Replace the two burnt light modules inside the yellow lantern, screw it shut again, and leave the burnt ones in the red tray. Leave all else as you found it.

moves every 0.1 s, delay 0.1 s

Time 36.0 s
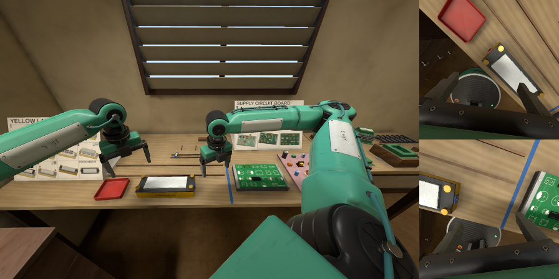C534 R507607352500600500589500546097e599549355 L429595343500600499579501561108e378550266

R486504502500499500460 L497519498500481500460
R474507505500498500460 L495535499500468500460
R462510507500497500474 L493545499500458499470
R456512509500496500500 L494539498500463499500
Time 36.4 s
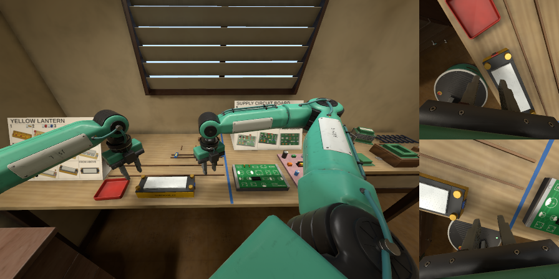C534 R498610354500600500588500548026e592548358 L427606343500600499552501585027e377554266

R458511508501496500500 L496525498501475500500
R470508505e468496510 L499511498501487501500
R482504503500499501500
R492501501500499501500
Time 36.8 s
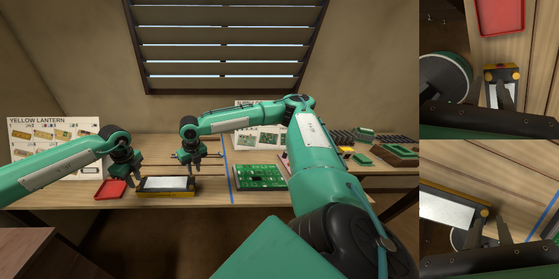C534 R483614358501600500586499552026e575546365 L426615343500600499522501598027e376560264

hold
hold
L500500499
hold
hold
